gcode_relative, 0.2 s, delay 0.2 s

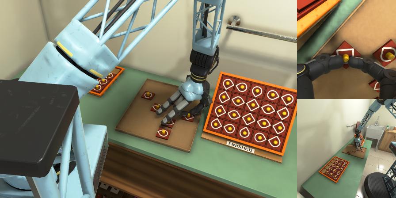R 536 -366 20, -4 7 -100, -43 90 8, 7, tips 0 -18 158, 30 124 157, 0 13 160, -30 121 160. Camera -282 -245 772, 76 4 -64, 9 -100 4

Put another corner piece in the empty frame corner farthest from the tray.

G91 G1 X0.1 Y0.1 Z2.4 A0.0 B0.0 C0.0 S2.6
M100 (thumb) 0.0 1.1 -0.1
M100 (index) 0.0 -5.4 4.8
M100 (middle) 0.0 -1.0 -0.3
M100 (ring) 0.0 -4.0 4.0
